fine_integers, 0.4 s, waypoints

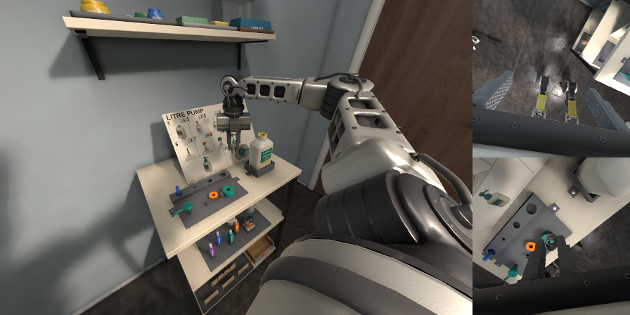R 439 -445 179, 0 0 -100, -69 -72 -1, 18. L 477 139 333, 0 0 -100, 0 -100 0, 110. Base. Head -49 34. Camera 98 -67 469, 55 -63 -55, -76 -66 0
43866,-44483,17931,-29134,11642,-45,1786,47653,13926,33265,-31415,-4,-36,11000,0,0,0,-8564,5881

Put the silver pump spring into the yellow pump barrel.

42087,-54173,21822,-29186,11679,-36,1495,47663,13923,33287,-31410,-3,-34,11000,-11,0,-3,-8554,5881
